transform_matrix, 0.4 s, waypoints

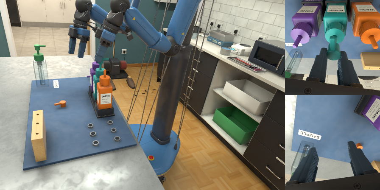R 536 -49 194, 24 9 -97, -34 94 0, 58. L 505 147 237, 32 -14 -94, 41 91 0, 23. Base. Camera 830 881 532, -54 -68 -50, -82 57 12
right matrix: -0.908 -0.342 0.243 0.536 -0.329 0.940 0.092 -0.049 -0.259 0.004 -0.966 0.194; gripper: 0.058
left matrix: -0.857 0.406 0.319 0.505 0.381 0.914 -0.138 0.147 -0.347 0.004 -0.938 0.237; gripper: 0.023
base: 0.000 0.000 0.000

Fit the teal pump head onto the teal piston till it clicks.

left matrix: -0.857 0.405 0.318 0.504 0.381 0.914 -0.138 0.146 -0.346 0.003 -0.938 0.228; gripper: 0.014
